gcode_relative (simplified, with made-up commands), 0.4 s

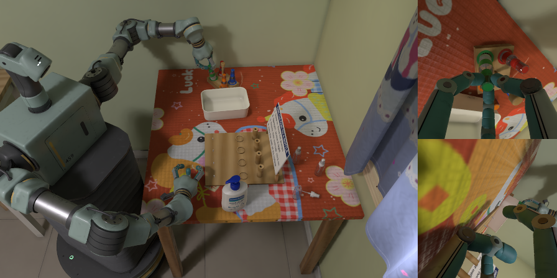R 386 213 22, -36 84 -40, -14 38 92, 48, tips 0 29 103, 30 17 147, -30 17 147. L 205 712 114, 17 27 -95, -13 96 26, 12, tips 0 14 146, 12 -6 145, -13 -5 145. Base. Camera 828 -375 1102, -33 55 -77, 88 48 -3

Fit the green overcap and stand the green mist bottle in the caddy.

T1 G91 G1 X0.0 Y0.0 Z0.0 A0.0 B0.0 C0.0 S48.3
T2 G91 G1 X4.5 Y17.0 Z-5.5 A-9.2 B2.4 C-0.2 S10.0
